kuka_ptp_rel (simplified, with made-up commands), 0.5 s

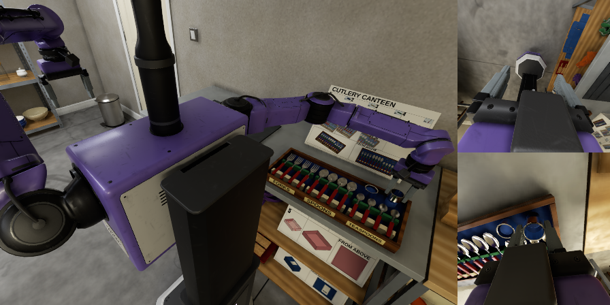R joints 92 114 -86 58 119 -103 -44, -398 -577 930, 1 0 -100, -99 10 -1, 43. L joints 146 2 41 71 8 -101 69, 522 39 1182, 0 0 -100, 0 -100 0, 94. Torso joints 758. Base. Camera -304 209 1486, 52 -60 -60, -74 -67 3

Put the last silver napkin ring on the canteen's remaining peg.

R: PTP_REL {A1 0.91, A2 0.29, A3 0.07, A4 -0.52, A5 -0.76, A6 1.22, A7 -0.31}
R: GRIP(32.7)
L: PTP_REL {A1 0.14, A2 0.08, A3 0.02, A4 0.20, A5 -0.03, A6 0.07, A7 0.01}
